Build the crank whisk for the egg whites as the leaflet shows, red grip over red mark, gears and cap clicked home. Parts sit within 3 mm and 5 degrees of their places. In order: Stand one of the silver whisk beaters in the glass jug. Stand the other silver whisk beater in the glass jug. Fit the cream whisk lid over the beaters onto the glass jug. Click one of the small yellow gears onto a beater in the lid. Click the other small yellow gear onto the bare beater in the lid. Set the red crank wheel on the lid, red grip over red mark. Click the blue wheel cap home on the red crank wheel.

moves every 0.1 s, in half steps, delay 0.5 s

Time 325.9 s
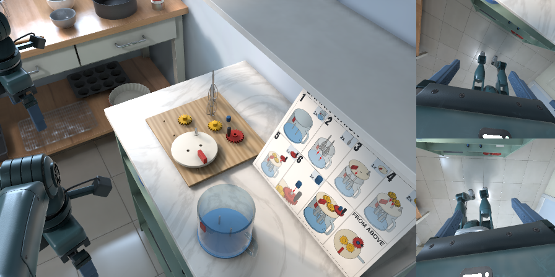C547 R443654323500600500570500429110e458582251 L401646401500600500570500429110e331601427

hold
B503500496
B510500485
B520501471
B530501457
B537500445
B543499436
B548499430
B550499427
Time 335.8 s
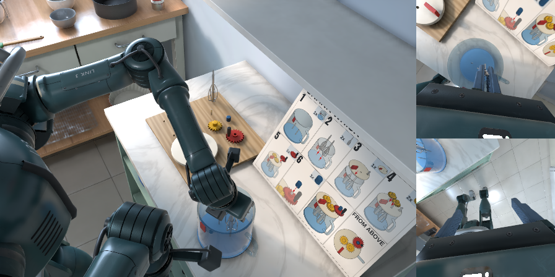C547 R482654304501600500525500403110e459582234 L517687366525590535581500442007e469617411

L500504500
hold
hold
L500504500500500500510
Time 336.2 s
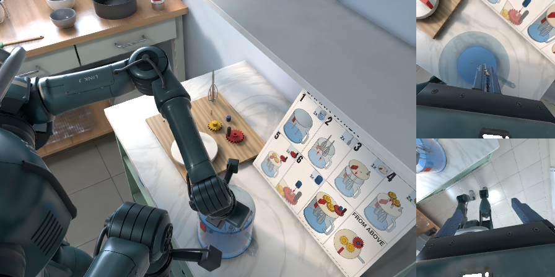C547 R482654304501600500525500403110e459582234 L517695366525590535581500442007e470622411

L500504500500500500507
hold
hold
L497488496498500500508
L492470489
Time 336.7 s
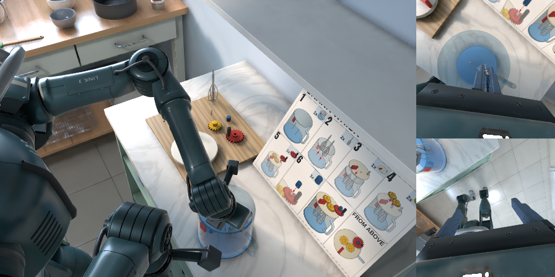C547 R482654304501600500525500403110e459582234 L517696366525590536581500442007e471622410

L486452482
L483440475
L482440493502500500510
L483446528
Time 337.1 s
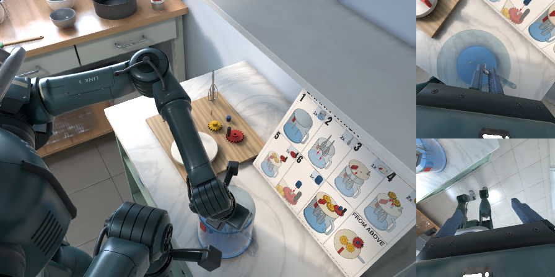C547 R482654304500600500525500403110e459582234 L516696366525590535581500442014e471622410

L483454560502500500500
L485462584504500497500
L486468598
L487474602504498499500
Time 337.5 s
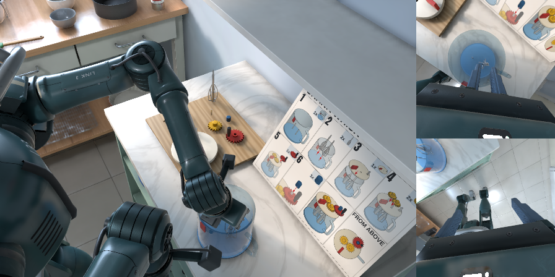C547 R482654304501600500525500403110e459582234 L514685362525590535581500442026e470617410

L487480602504498499500
L487484604504500497500e443488574
L487486604504500497500
L487488604504500497500
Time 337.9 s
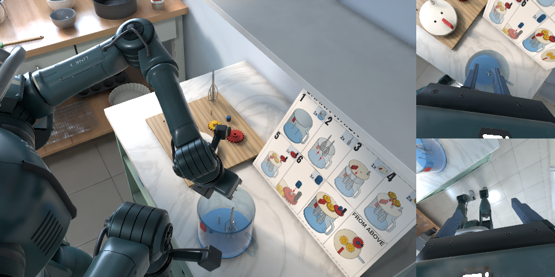C547 R482654304500600500525500403110e459582234 L510675376526589537581500442032e465611420

L487492606504500497500
L489494606
L489496604504500499500
L487500606506498497500
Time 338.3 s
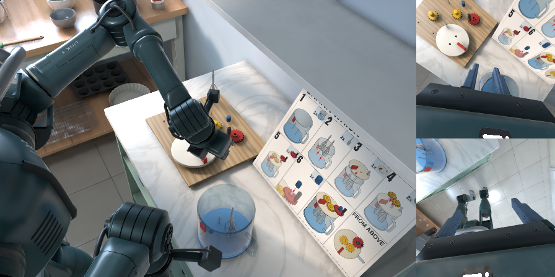C547 R482654304500600500525500403110e459582234 L507671399528588539582500442032e453608438

L487502604e434514539
L489504606504500497500e435516535
L491506605504500497500e438520530
L489512604504500497500
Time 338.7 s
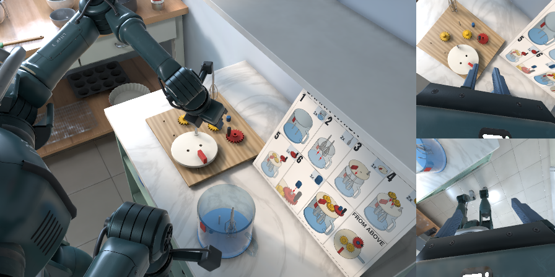C547 R482654304500600500525500403110e459582234 L505669422529587540581500442032e439610452

L489514604504500497500
L491516605504500497500
L493518603504500497500
L493524601504498499500
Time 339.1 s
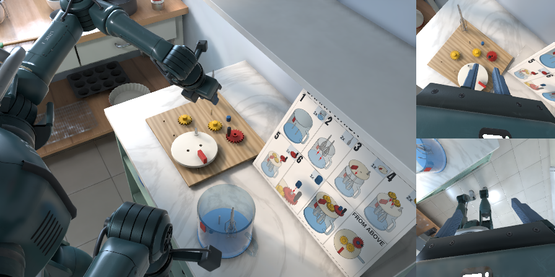C547 R482654304501600500525500403110e459582234 L502670445531585543582500442032e424614462

L493528595504498499500
L497532584504500497500
L504534562e494504501
L509532535e508498499
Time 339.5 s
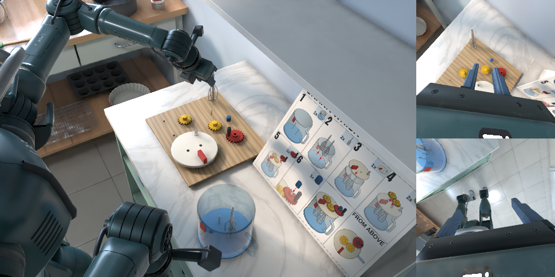C547 R482654304501600500525500403110e459582234 L500673468532584545581499442032e412619467

L511522516e510500498
L507514507e506502499
L503506504e502502500
Le498500500
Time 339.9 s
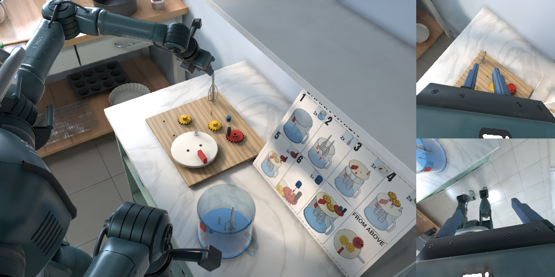C547 R482654304501600500525500403110e459582234 L499680488533582547582500442032e407624468

hold
hold
hold
L513530516
